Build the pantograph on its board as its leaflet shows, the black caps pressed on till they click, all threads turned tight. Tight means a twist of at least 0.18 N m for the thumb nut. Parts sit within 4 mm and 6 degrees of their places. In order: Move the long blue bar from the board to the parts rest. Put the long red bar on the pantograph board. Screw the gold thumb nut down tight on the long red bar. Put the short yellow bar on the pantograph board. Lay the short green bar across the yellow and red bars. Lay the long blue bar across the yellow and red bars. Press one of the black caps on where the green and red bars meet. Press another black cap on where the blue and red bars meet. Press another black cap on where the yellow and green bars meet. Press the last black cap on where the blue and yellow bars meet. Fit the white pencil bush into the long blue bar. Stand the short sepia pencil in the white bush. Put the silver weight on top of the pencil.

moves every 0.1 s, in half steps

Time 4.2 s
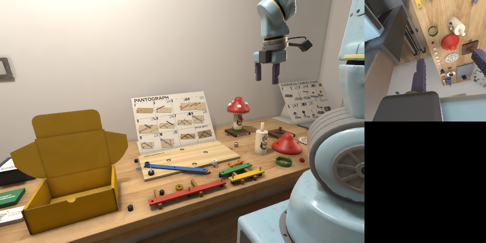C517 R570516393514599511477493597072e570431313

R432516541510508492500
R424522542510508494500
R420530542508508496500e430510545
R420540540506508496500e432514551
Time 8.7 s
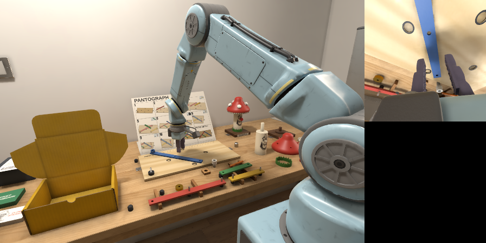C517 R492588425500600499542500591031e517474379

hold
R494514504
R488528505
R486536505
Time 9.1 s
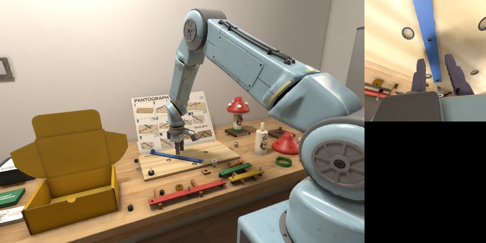C517 R490592426500600499542501591031e516477381

R490534506
R494526506
R498520502
R500510500
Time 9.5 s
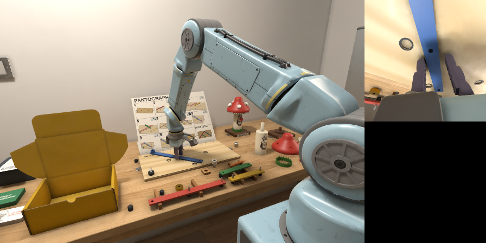C517 R489597427500600499542500591031e514482383

R502508500500500500469
hold
hold
hold
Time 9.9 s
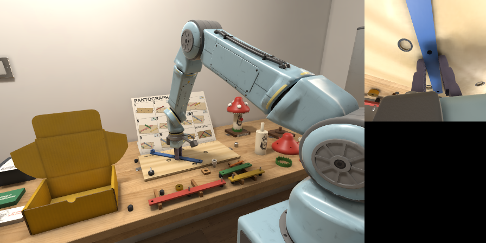C517 R489598427500600499542501591021e514482383

R500496500
R500482498
R498468490500496500500
R498460458500476500500
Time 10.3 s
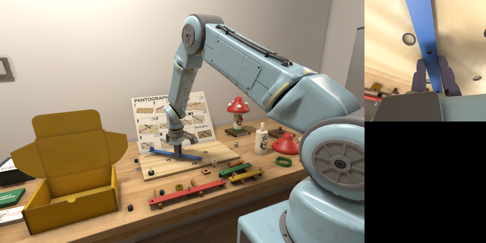C517 R489593425500600499538500592021e514479382

R498458426500456500500
R496460406500444498500
R497470400500440498500
R497494400498442500500
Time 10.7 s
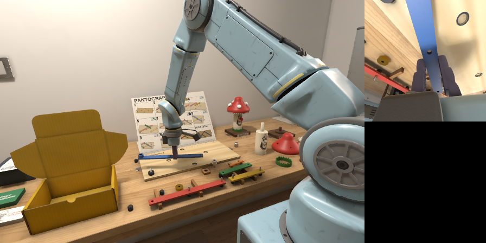C517 R488586404501600500496500600021e516467372

R497518404498446500500
R497538430500458500500
R498546452500472500500
R499540472498484500500
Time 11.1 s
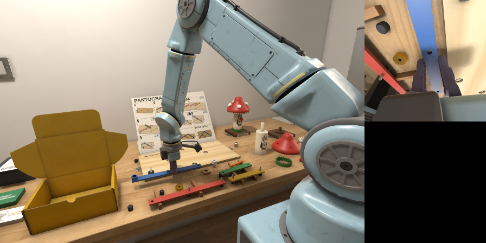C517 R488594390501600499469501595021e512467369

R499530484500490500500
R500518494
R500512498
hold
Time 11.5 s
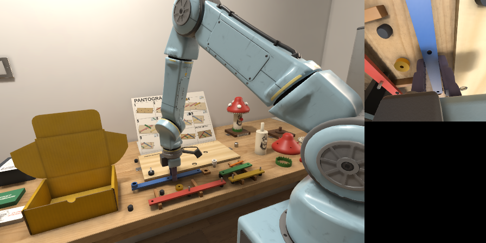C517 R488598389501600500466501594021e510470370

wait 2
R500502502
R502506502
R502510502
R500512500
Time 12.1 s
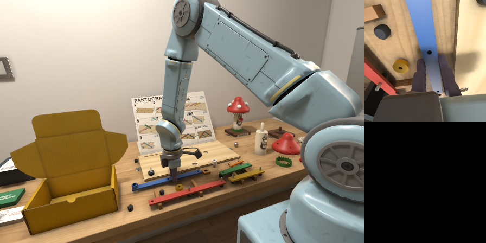C517 R488599389501600500466501594021e509471371

R500510500
R500506500
R500504500
hold
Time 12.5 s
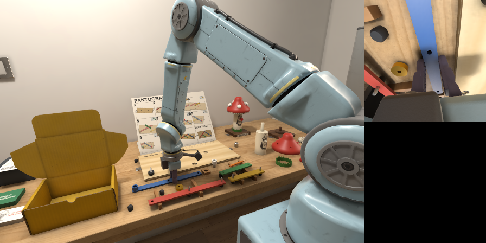C517 R488601389501600500466501594021e508472371

hold
hold
R500500500500500500510
R500500500500500500508
hold
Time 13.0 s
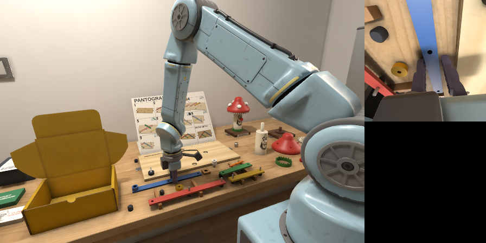C517 R488601389501600500466501594029e508473371

hold
R500492500
R500478498
R513464483
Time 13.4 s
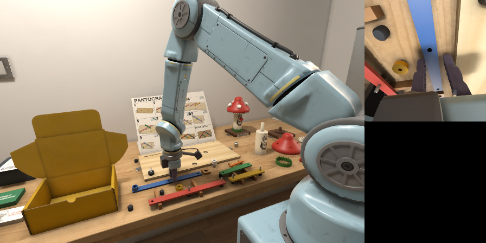C517 R488598389501600500466501594029e509471370

R534456458
R549454438500500500503
R557456429
R551462436
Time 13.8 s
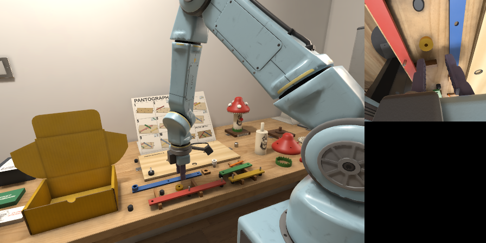C517 R497589377501600500466500594032e515459362

R543470448
R530484461
R519498475
R511506488
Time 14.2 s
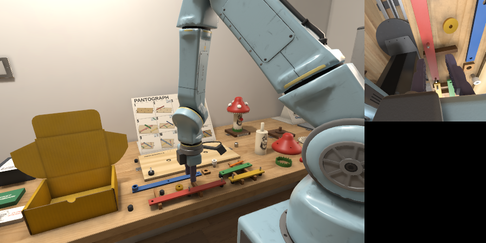C517 R504585368501600500466500594032e518454356

R504510496
R500508500
hold
hold
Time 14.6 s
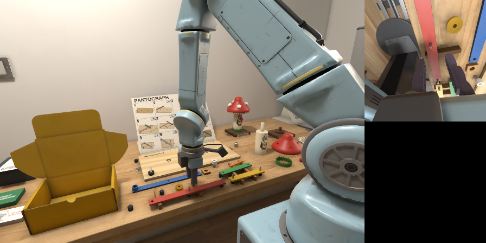C517 R505586367501600500466501594032e517455357

R494516498
R486530495
R486536495
R490534496
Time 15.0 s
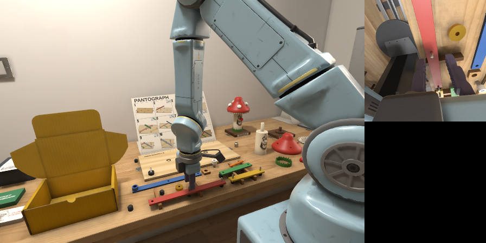C517 R503591367501600500466501594032e511459358

R494528498
R496518502
R500510502
R500506502
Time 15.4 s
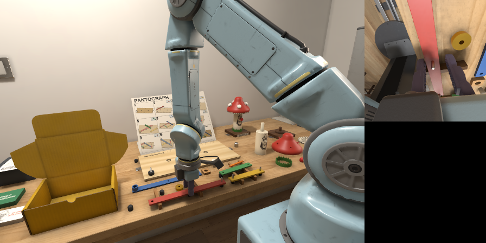C517 R502596367501600500466501594032e508463360

hold
hold
R500500500500500500468
hold
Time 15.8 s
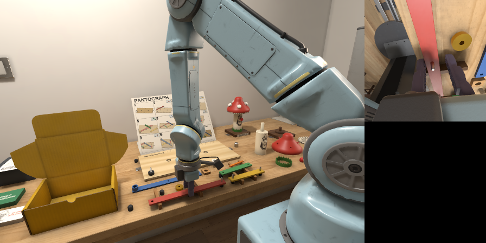C517 R502596367501600500466501594029e507464361

hold
hold
hold
hold
R500498500
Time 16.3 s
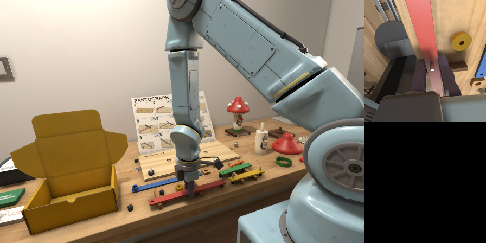C517 R502596367501600500466501594021e507464361

R500486502
R498474510500498502500
R486470537500488502500
R475474565500476500500
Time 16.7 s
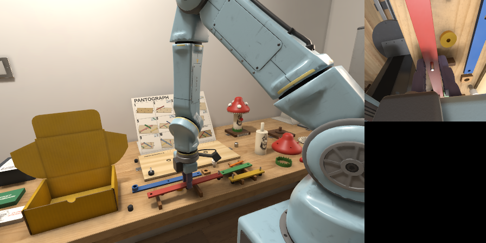C517 R500591372500600500460500592021e512460361

R470482585500470498500
R468490591500468500500
R465494594500468500500
R467494595500468500500
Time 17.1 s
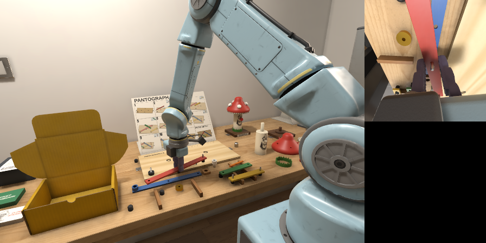C517 R493589393501600499439501579021e520463371

R465494594500468502500
R465496594500468502500
R468496591500468500500
R470496587500470500500
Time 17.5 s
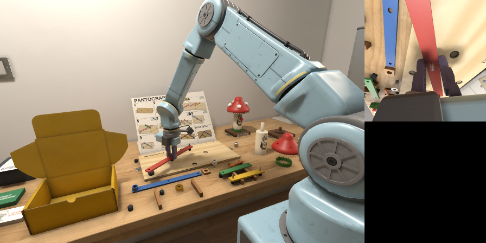C517 R486588413501600499421501562021e525471382

R475496571500476500500
R479496553502482500500
R486500535502488500500
R493506522500492502500
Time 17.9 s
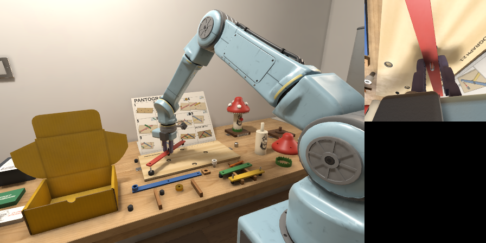C517 R482588424501600499414501551021e526478387

R496510510500496502500
R498510502500498500500
hold
hold
hold
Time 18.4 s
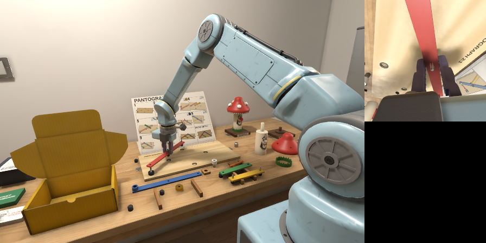C517 R481589425500600499413501550021e526480388

R500502500
R500504500502500500500
R500506500
R500508500
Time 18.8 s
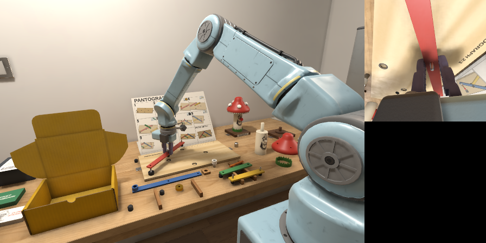C517 R482590425500600500413500550021e525480388

R500512500
R500512500
R500512500
R500512500
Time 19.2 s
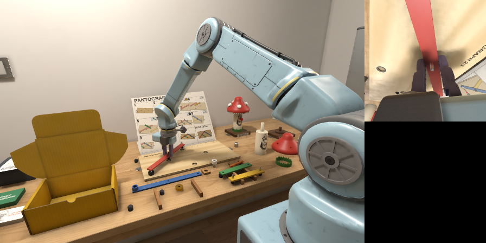C517 R482593425500600500413500550021e525482389

R500512500
R500510500
R500508500
R500508500
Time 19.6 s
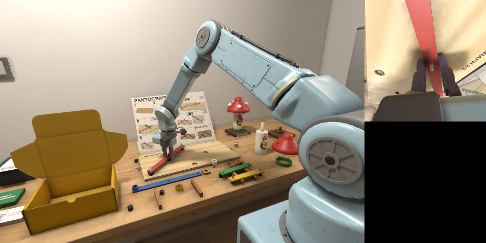C517 R482595425500600500413500550021e524483390

hold
hold
R500500500500500500510
R500500500500500500508
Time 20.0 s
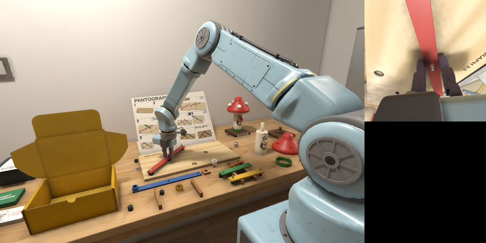C517 R482596425500600500413500550025e524484390

hold
hold
hold
R502488500
R502474496
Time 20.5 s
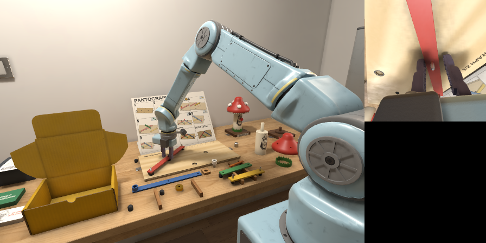C517 R482595425500600500413500550029e524483390

R498470468
R491476432500498500505
R490482407500496500500
R497488400498496500500
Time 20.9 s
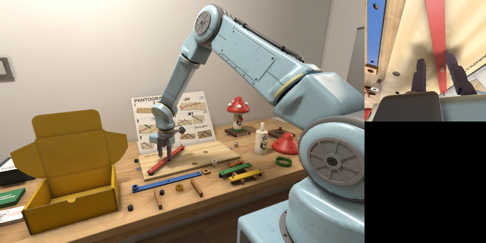C517 R480589412500600500413500549034e523474383

R513492398498496500500
R531494403500496500500
R548496414500496500500
R558500423
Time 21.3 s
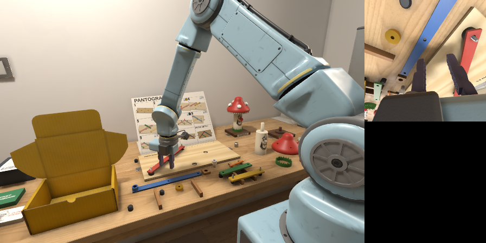C517 R486588391500600500411500546034e521465373

R555500437498498498500
R544502452498496498500
R529508469
R517512483
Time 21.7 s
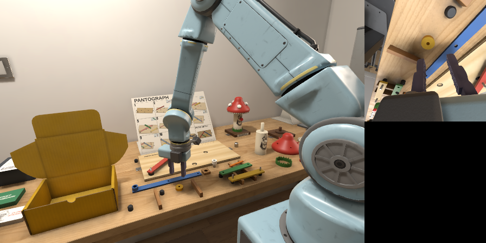C517 R496588380501600499410501544034e521460368

R506512492500500500500
R502512498
hold
hold
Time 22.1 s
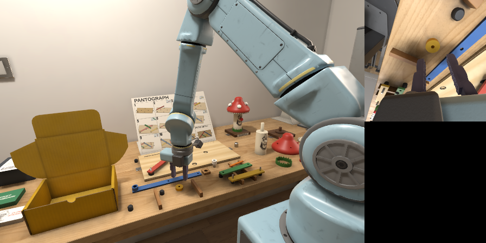C517 R497591379501600499410501544034e519462368

R500500500
hold
R500502500
R498512496
R496524492
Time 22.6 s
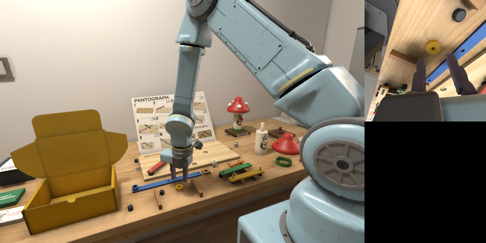C517 R497592378501600499410501544034e518462368

R494532492
R496534494
R496526498
R498518500
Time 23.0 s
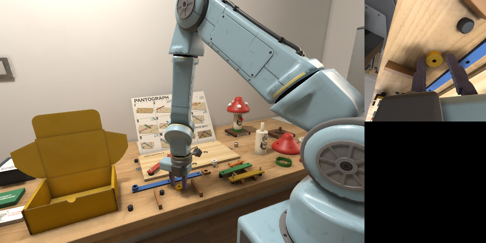C517 R496599377501600499410501544034e512467369

R498512500
R498508500
hold
hold
R500500500500500500466
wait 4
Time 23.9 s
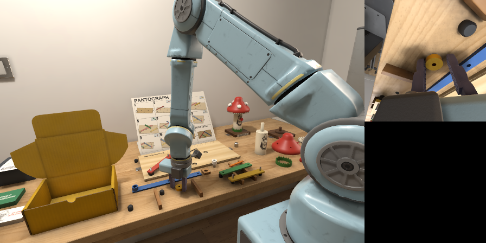C517 R496600377501600499410501544034e510469369

hold
hold
hold
hold
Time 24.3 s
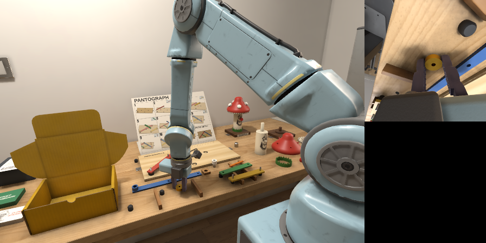C517 R495600377501600499410501544026e510469369

R498490502
R496476504
R477466517
R452462534
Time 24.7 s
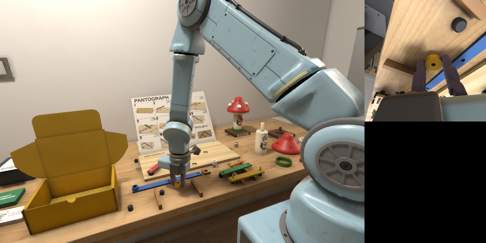C517 R493596379501600500410501544026e514466369

R436468547
R427474555
R425478555
R430480551
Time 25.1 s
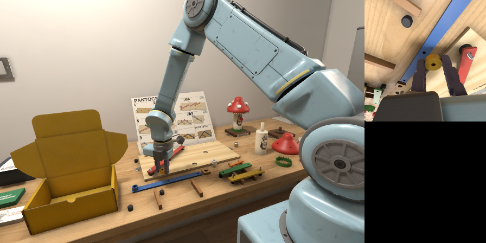C517 R478590390501600499410501544026e516468374

R444484541
R458488532
R473494521
R481502513
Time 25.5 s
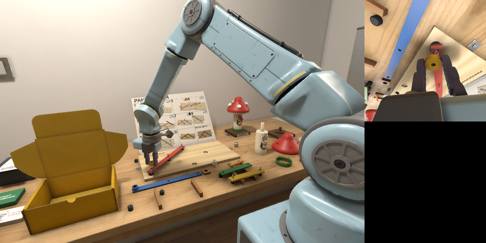C517 R469587398501600499410501544026e515472376

R488506507
R496508504
R500506500
hold
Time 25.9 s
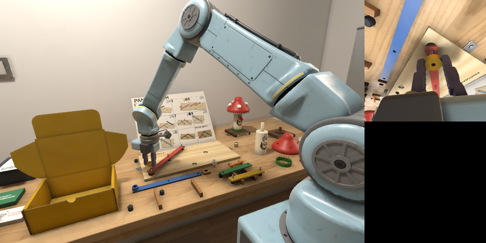C517 R467589399501600499410501544026e513474377

hold
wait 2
R500502500
R500506500
R500510500
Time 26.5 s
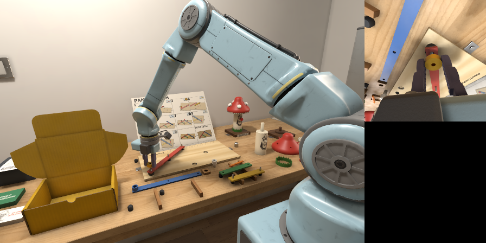C517 R467589399501600499410501544026e513474377

R500512500
R500512500
R500500500
hold
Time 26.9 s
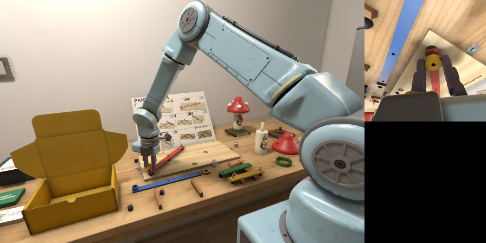C517 R467591399501600499410501544026e513475377

hold
hold
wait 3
R502502500
R502504500
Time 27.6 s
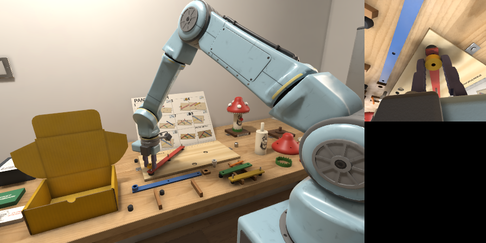C517 R467591399501600499410501544026e513475377

R500506500
R500506500
R500506500
R500506500
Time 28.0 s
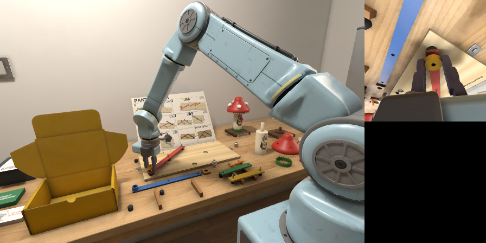C517 R467592399501600499410501544026e512476378

R500506500
R500508500
R500508500
hold
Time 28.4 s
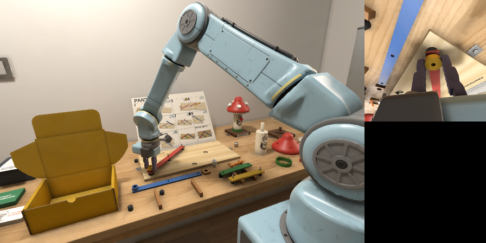C517 R467593399500600500410501544025e512476378

R500506500500498500500
hold
R502506500
hold
R500506498
R498506498
hold
R498506500
R498506502
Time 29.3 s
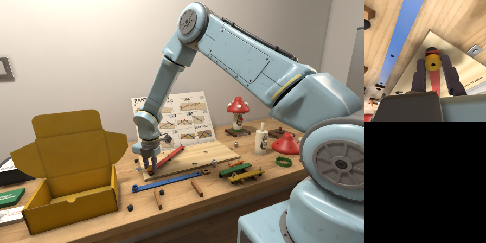C517 R467593399500600500410501544025e512476378

hold
R500506502
hold
R502506502
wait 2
R504506500
R504506498
hold
